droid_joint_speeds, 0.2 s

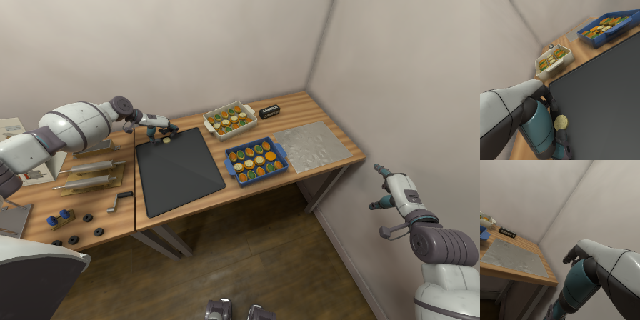R joints -15 27 19 129 26 -35 7, 516 -413 935, 56 -1 -83, 83 -2 56, 86, tips 21 -14 152, 22 130 153, 9 54 93. L joints 58 58 -62 68 107 -49 -60, 716 486 819, 0 -1 -100, -65 76 -1, 29, tips 24 -24 133, 24 -92 135, 9 -54 93. Torso joints 548. Base. Head 9 53. Camera 129 11 1519, 59 9 -80, 15 -99 0

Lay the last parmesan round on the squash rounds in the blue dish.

[0.01, 0.00, 0.00, -0.01, 0.00, 0.00, 0.00, 0.28, 0.000, 0.000, 0.000, 0.000, 0.000, 0.000, 0.000, 0.000, 0.000, -0.05, -0.08, 0.02, -0.12, 0.01, 0.02, -0.10, 0.76, 0.000, 0.000, 0.000, 0.000, 0.000, 0.000, 0.000, 0.000, 0.000, 0.000, 0.000, 0.000, 0.00, 0.00, 0.00]
